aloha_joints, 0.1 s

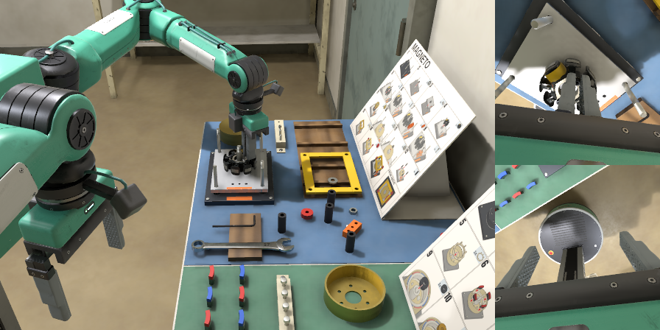R joints 109 40 -80 125 -65 99 -92, 403 -130 284, 0 0 -100, 0 -100 0, 110. L joints 74 94 -83 122 86 -82 75, 396 499 64, 0 0 -100, 74 -67 0, 7. Torso joints 576. Base. Camera 730 -471 731, -27 78 -57, 95 31 -2
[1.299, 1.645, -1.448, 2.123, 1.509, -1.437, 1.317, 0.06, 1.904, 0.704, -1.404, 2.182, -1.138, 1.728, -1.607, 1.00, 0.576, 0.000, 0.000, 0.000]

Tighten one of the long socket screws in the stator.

[1.273, 1.640, -1.423, 2.125, 1.507, -1.437, 0.818, 0.00, 1.904, 0.704, -1.404, 2.182, -1.138, 1.728, -1.608, 1.00, 0.576, 0.000, 0.000, 0.000]
